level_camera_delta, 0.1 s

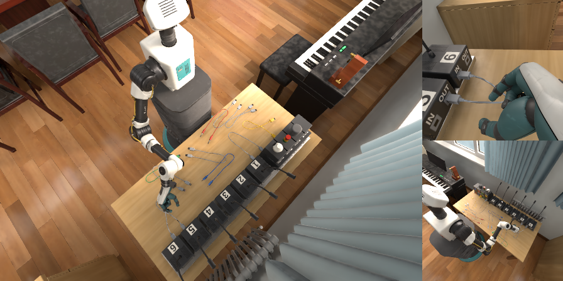R -196 1101 36, 47 72 -51, -77 5 -64, 16, tips 14 25 125, 15 69 126, 6 43 73, -10 41 64, -22 39 58. Base. Camera 1199, 0 94 35, 100 0 0

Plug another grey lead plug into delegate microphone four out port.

R489504552498479501499t500500499i500499500m500501501r500500501l501500500 B500500500
